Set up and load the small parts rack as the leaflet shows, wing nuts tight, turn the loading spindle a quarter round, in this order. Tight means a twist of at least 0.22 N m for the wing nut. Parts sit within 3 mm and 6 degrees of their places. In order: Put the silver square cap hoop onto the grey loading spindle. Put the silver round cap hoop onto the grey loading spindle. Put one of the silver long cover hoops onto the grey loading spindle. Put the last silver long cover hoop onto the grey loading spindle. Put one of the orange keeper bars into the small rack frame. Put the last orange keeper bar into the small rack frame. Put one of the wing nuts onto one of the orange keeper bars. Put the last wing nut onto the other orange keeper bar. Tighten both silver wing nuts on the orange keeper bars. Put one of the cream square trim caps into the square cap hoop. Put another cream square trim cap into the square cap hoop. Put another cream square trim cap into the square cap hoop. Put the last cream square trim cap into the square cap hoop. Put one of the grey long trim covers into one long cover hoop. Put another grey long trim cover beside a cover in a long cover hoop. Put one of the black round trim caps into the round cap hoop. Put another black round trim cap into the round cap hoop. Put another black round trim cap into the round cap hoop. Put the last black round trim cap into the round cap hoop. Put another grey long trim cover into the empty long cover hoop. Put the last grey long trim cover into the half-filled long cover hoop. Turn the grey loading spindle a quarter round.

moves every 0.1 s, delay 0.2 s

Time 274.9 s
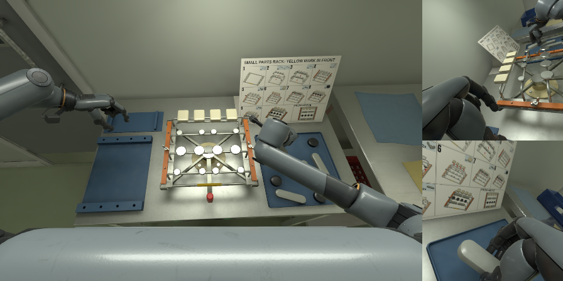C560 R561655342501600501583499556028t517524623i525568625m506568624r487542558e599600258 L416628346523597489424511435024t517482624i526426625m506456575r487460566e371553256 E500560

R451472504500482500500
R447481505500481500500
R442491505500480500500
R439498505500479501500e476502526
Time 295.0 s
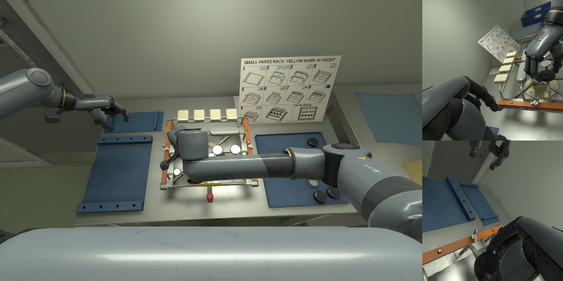C560 R471646329501600502448499585040t517515624i526572625m506571625r487541558e572596291 L416628346523597489424511435024t517482624i526426625m506456575r487460566e371553256 E500560

Rt500504500i500498500m500498500
R500499500t500501500i500499500m500499500
Rt500499500i500501500m500501500
Rt500498500i500502500m500502500
Rt500498500i500503500m500503500
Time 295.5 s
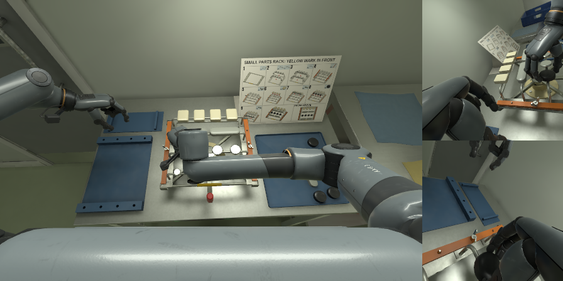C560 R471646329501600502448499585041t517514624i526572625m506571625r487541558e572596291 L416628346523597489424511435024t517482624i526426625m506456575r487460566e371553256 E500560

R500499500t500497500i500503500m500503500
R501494500t500496500i501508500m500509500r500499503
R502487500t500498500r500499505
R510481498500499500500t500501500r500499506
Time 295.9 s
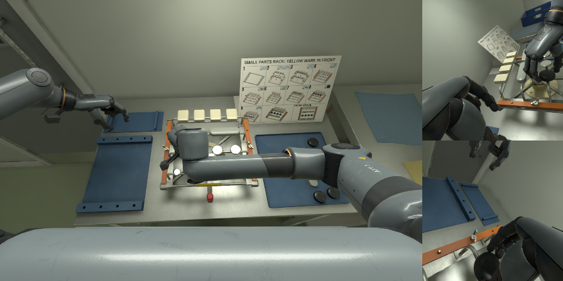C560 R471646329501600502448499585047t516511624i526576625m506574625r487541559e572596291 L416628346523597489424511435024t517482624i526426625m506456575r487460566e371553256 E500560

R521478495499497500500r500500505
R538485491499495500500e540485493
R553495487500494500500r500500502e554481483
R561502486500494500500e559478472
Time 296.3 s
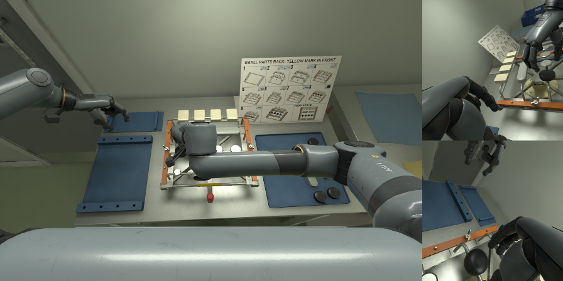C560 R477638328501600501445499583054t517511624i527582625m506582625r487540565e578593291 L416628346523597489424511435024t517482624i526426625m506456575r487460566e371553256 E500560

R563505485499493500500e559471466
R562505485499493500500e555464463
R562505485500493500500e550457460
R561505485500493500500
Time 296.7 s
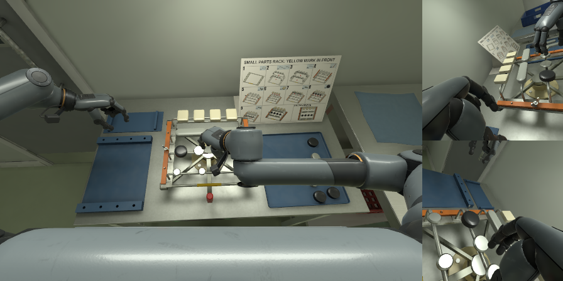C560 R502638321501600502437499578054t517512624i527582625m506582625r487540566e601583281 L416628346523597489424510435024t517482624i526426625m506456575r487460566e371553256 E500560

R562506485499492499500
R563508485499493499500
R563510486499493500500
R560515486499493500500
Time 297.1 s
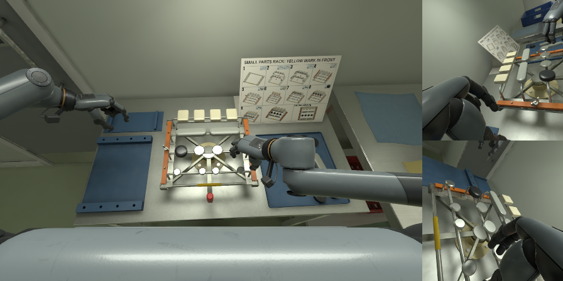C560 R529640315501600502428500570054t516512624i527582625m506582625r487540566e620563263 L416628346523597489424511435024t517482624i526426625m506456575r487460566e371553256 E500560

R559521486500493500500
R557526486500494500500
R556529486499494500500
R555530486499494500500
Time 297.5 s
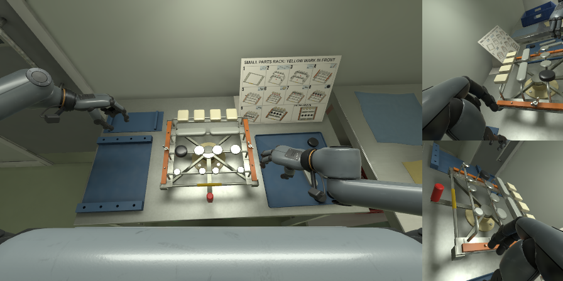C560 R555647309501600502422500562054t516512624i527582625m506582625r487540566e625544250 L416628346523597489424511435024t517482624i526426625m506456575r487460566e371553256 E500560

R556530486499494500500
R555530486500493500500
R555529486500493500500
R554529486500494500500
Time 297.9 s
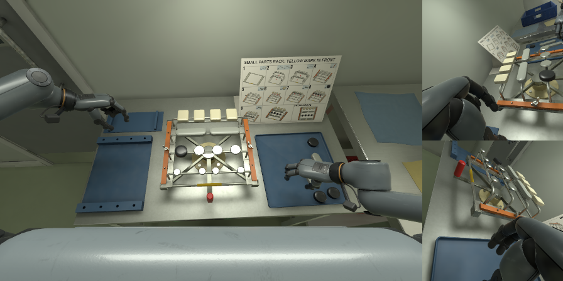C560 R579660303501600501416500554054t516512624i527582625m506582625r487540566e625542245 L416628346523597489424511435024t517482624i526426625m506456575r487460566e371553256 E500560

R550527487500494500500
R537520490499496500500
R525513494499497499500
R512507497
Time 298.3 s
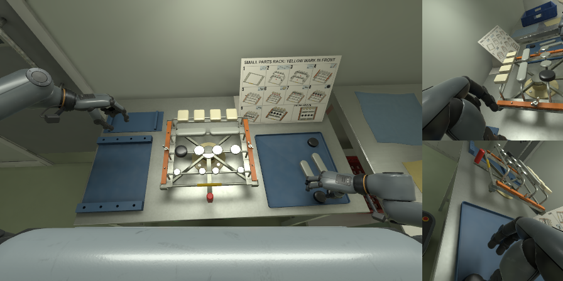C560 R601672297500600501411500546054t516512624i527582625m506582625r487540566e625548245 L416628346523597489424511435024t517482624i526426625m506456575r487460566e371553256 E500560

hold
hold
hold
R500504500
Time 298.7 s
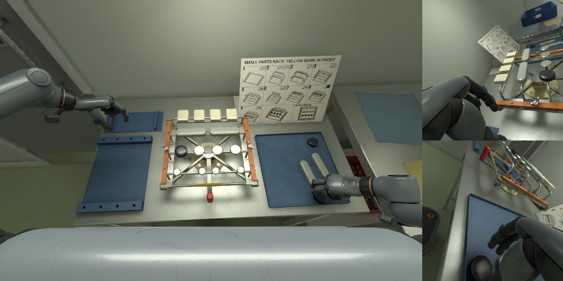C560 R606674296501600500410500545054t516512624i527582625m506582625r487540566e625551245 L416628346523597489424510435024t517482624i526426625m506456575r487460566e371553256 E500560

R500509500
R499512500
R499513500
R499512500
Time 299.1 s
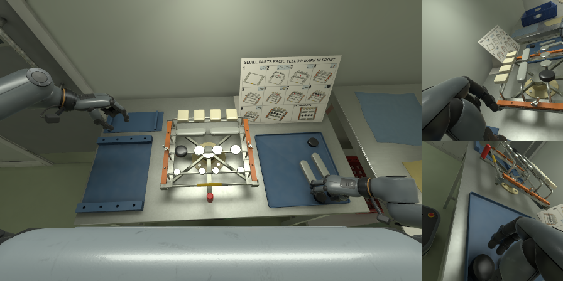C560 R606677296501600500411501545054t516512624i527582625m506582625r487540566e625553245 L416628346523597489424511435024t517482624i526426625m506456575r487460566e371553256 E500560

R500509499
hold
R501502499
hold
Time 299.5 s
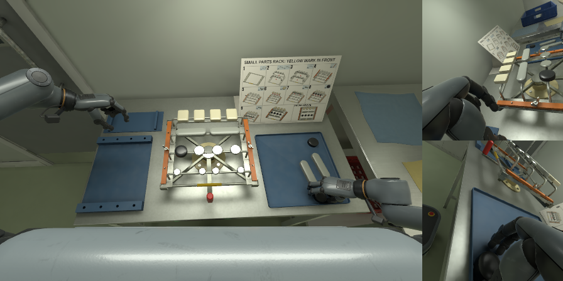C560 R605681296501600501411500545053t516512624i527582625m506582625r487540566e625557246 L416628346523597489424511435024t517482624i526426625m506456575r487460566e371553256 E500560

Ri500499500
Rt500503500i500497500m500497500
Rt500505500i500495500m500495500
hold
Ri500495500m500495500
Rt500504500i499494500m500495500
Rt500504500m500495500
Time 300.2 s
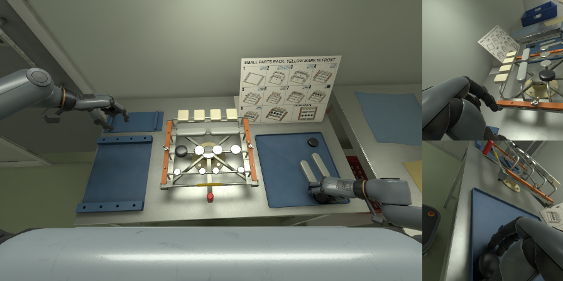C560 R606681296501600501411500545048t516514624i526579625m506578625r487540566e625557246 L416628346523597489424511435024t517482624i526426625m506456575r487460566e371553256 E500560

Rt500505500i499494500m500495500
Rt501500500i499493500m500499500
hold
Rt501502499i500497499m500499499
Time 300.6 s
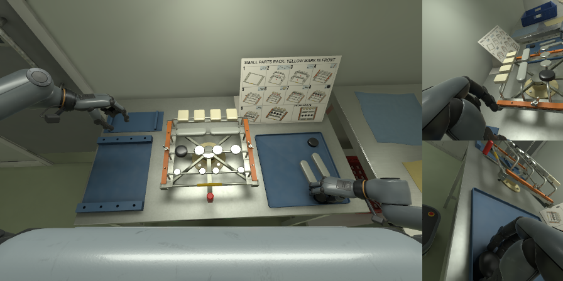C560 R606681296501600501411500545041t516516624i526575625m506573625r487540566e625557246 L416628346523597489424511435024t517482624i526426625m506456575r487460566e371553256 E500560

Rt500507499i500497499m500497499r500500499
Rt500510499i500496499m500496499r500500497
R501501499t500509499
R501496500t500508499i500495499r500500497
R499488500t500507499r500500497
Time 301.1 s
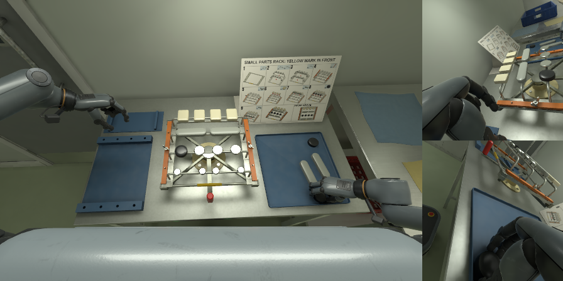C560 R605681296500600501411500545040t517516623i526574625m506572624r487540565e625557246 L416628346523597489424511435024t517482624i526426625m506456575r487460566e371553256 E500560

R490477503500502500500m500496499r500500497
R479469506500503500500
R465468510500505500500r500501498
R453470513500506500500
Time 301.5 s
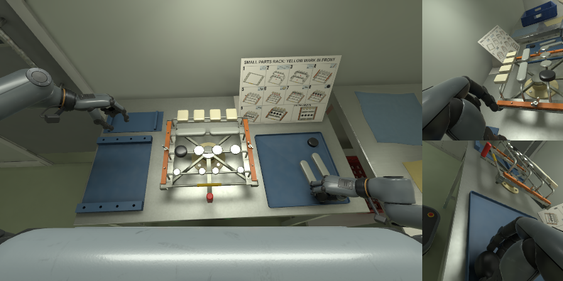C560 R604676296501600500411501546040t516517623i526574625m506572624r487540561e625552245 L416628346523597489424510435024t517482624i526426625m506456575r487460566e371553256 E500560

R448472515500507500500
R447473515501507501500r500501498
R446473515501507501500
R446472515500507501500
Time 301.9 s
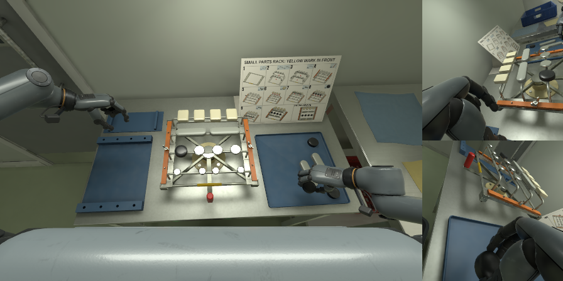C560 R586663302501600500415501553040t516517623i526573625m506572624r487541560e626543245 L416628346523597489424510435024t517482624i526426625m506456575r487460566e371553256 E500560

R446473516500507500500
R445473516500507500500
R445474516500507500500
R446477515500507500500
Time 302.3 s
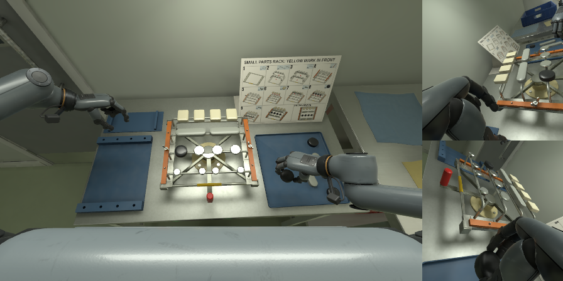C560 R562651308501600501422500562040t516517623i526573625m506572624r487542558e625543248 L416628346523597489424510435024t517482624i526426625m506456575r487460566e371553256 E500560

R444482516500507501500
R443488516501507500500e486545533
R441494516501508500500e479550538
R440498517500508500500
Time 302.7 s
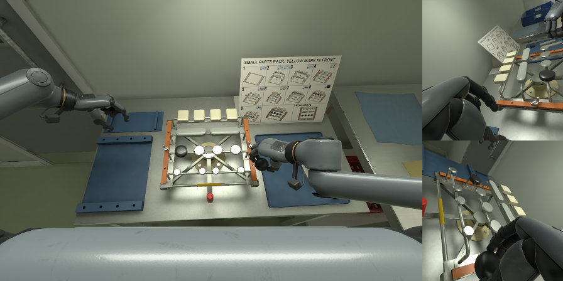C560 R538642315500600500429500570040t516517623i526573625m506572624r487542558e624554257 L416628346523597489424510435024t517482624i526426625m506456575r487460566e371553256 E500560

R440499517500508500500
R440499516501508500500
R442500515501508500500
R447501514501507500500e451529530
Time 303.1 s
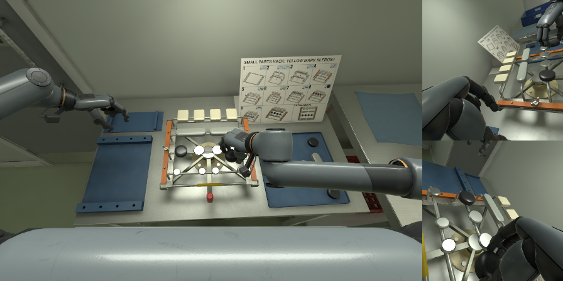C560 R513640322501600500438500578040t516517623i526573625m506572624r487542558e611575273 L416628346523597489424510435024t517482624i526426625m506456575r487460566e371553256 E500560

R459501510501505500500
R474502506501503500500
R488502503
R497500501500501501500
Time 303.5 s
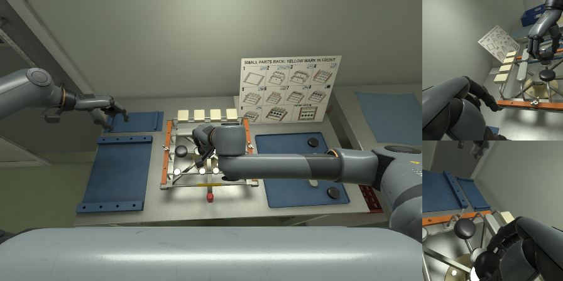C560 R491641328501600501446500584040t516517623i526573625m506572624r487542558e592589286 L416628346523597489424510435024t517482624i526426625m506456575r487460566e371553256 E500560

hold
hold
hold
hold
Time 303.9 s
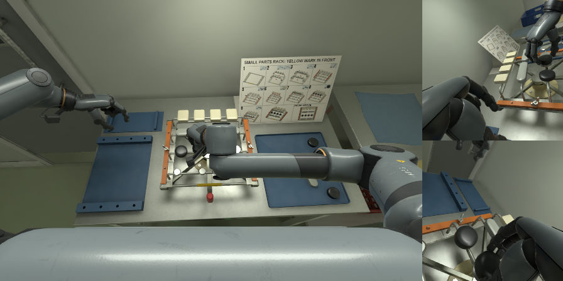C560 R487641329501600501448500585040t516517623i526573625m506572624r487542558e588590287 L416628346523597489424510435024t517482624i526426625m506456575r487460566e371553256 E500560

R500503500500500499500
R501505500
R501507500501500499500
R500508500
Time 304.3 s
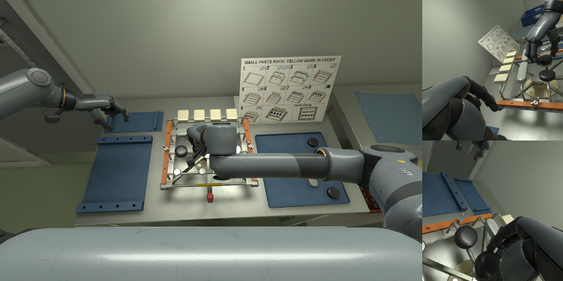C560 R487642329501600501448500585040t516517623i526573625m506572624r487542558e588591287 L416628346523597489424511435024t517482624i526426625m506456575r487460566e371553256 E500560

R500509500
R500508500
R500505499
hold
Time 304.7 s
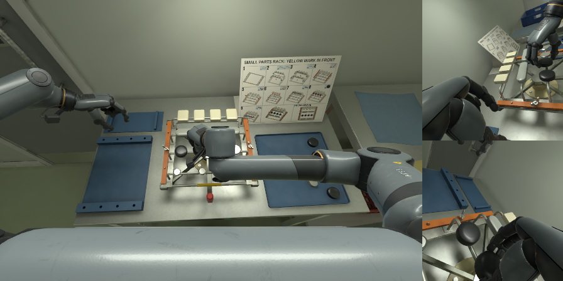C560 R487645329502600502448500585040t516517623i526573625m506572624r487542558e587592286 L416628346523597489424510435024t517482624i526426625m506456575r487460566e371553256 E500560

Rt502508500
hold
Rt501506500i500497500m500497499
Rt500502500i500499500m500499500
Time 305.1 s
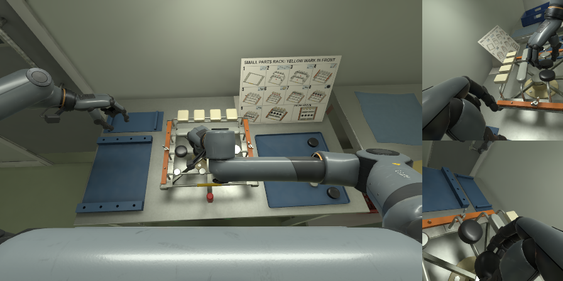C560 R487646329502600502448500585040t516516623i526573625m506572624r487542558e587592286 L416628346523597489424510435024t517482624i526426625m506456575r487460566e371553256 E500560

R500499501t499500499i500501500m500501500
Rt499499499i500501500m500502500
Rt499498500i500502500m500502500
Rt500497500i500503500m500503500
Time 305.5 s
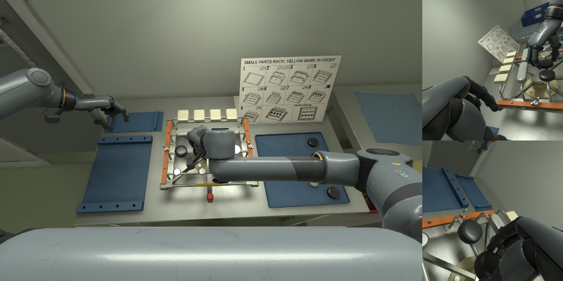C560 R487646329502600502448500585041t517516624i526574625m506572625r487542558e587592286 L416628346523597489424511435024t517482624i526426625m506456575r487460566e371553256 E500560

R500499499t500495500i501506500m500507500r500500501
R501493499t501497500m500507500r500499505
R503487500t501499500r500498506
R511481503r500499506
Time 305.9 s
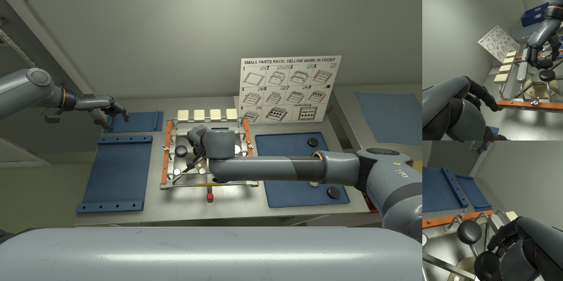C560 R487646329502600502448500585048t516513623i526578625m506576625r487542558e587592286 L416628346523597489424510435024t517482624i526426625m506456575r487460566e371553256 E500560

R524478506r500500504e522481500
R541486509499499500500r500500503
R556497512
R564504514
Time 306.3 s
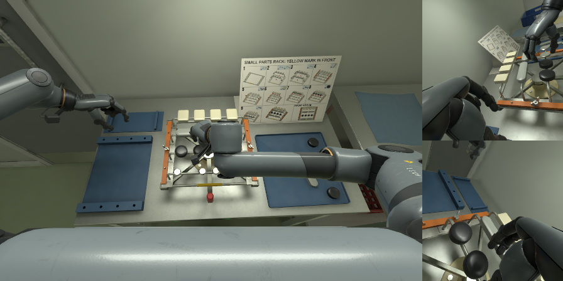C560 R493639330502600502448499585053t517511623i527581625m506581625r487540565e593588286 L416628346523597489424511435024t517482624i526426625m506456575r487460566e371553256 E500560

R566505514e540465471
R564506514e534463473
R564508515500500500500e528464474
R562512514e521468477
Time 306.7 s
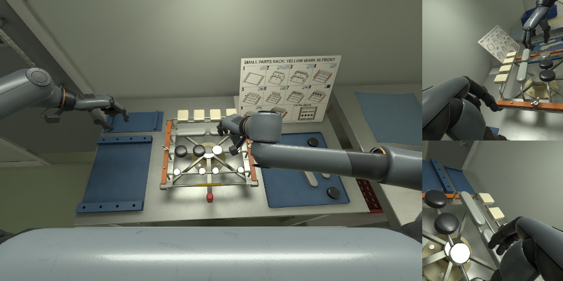C560 R518639336502600501447500585053t517511623i527581625m506581625r487540566e610575276 L416628346523597489424511435024t517482624i526426625m506456575r487460566e371553256 E500560

R562517514
R562522514500500501500
R561525513
R560527513500500500500
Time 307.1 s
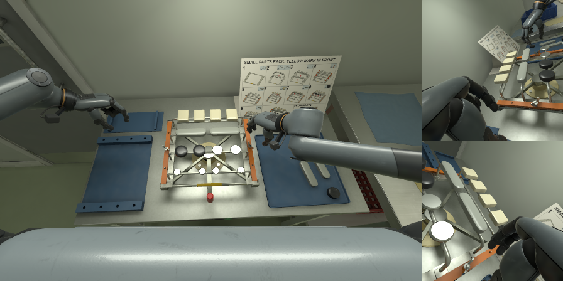C560 R545643342502600501447500585053t517511623i527581625m506581625r487540567e620561266 L416628346523597489424511435024t517482624i526426625m506456575r487460566e371553256 E500560

R560527513
R558526513499499500500
R557525513
R546520512
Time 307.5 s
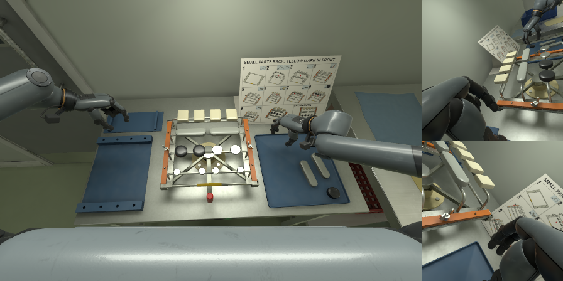C560 R571654347501600501446499584053t517512623i527581625m506581625r487540567e621556264 L416628346523597489424511435024t517482624i526426625m506456575r487460566e371553256 E500560

R536516509
R534513507500500499500e486488529
R537513508e487500523
R545520507e486514520
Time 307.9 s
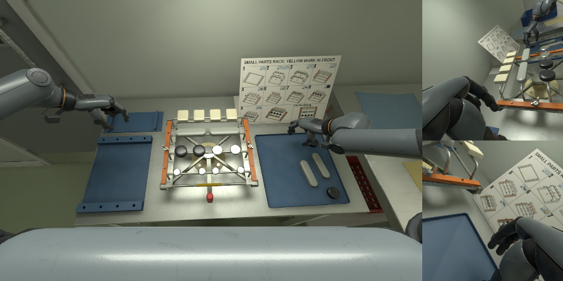C560 R591664352499600501446499584053t517512623i527581625m506581625r487540567e617548277 L416628346523597489424510435024t517482624i526426625m506456575r487460566e371553256 E500560

R549521511e486525515
R539518507500500500500e491528506
R525512504e495522501
R512505502e498512499
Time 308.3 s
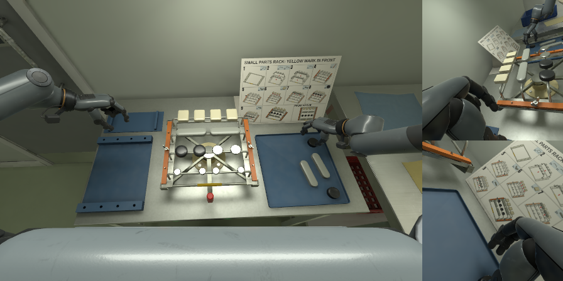C560 R610671356500600501446500584053t517512623i527581625m506581625r487540567e611553286 L416628346523597489424511435024t517482624i526426625m506456575r487460566e371553256 E500560

hold
hold
hold
hold
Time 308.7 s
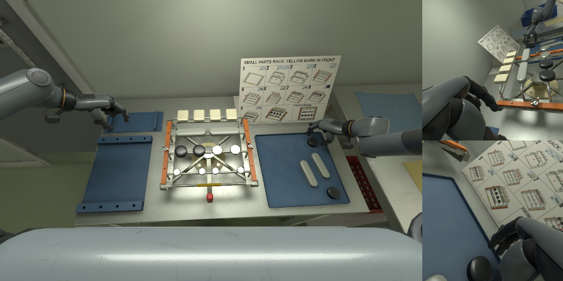C560 R616674357500600501445499584053t517512623i527581625m506581625r487540567e609560286 L416628346523597489424510435024t517482624i526426625m506456575r487460566e371554256 E500560

hold
R501500499
R501500499
hold
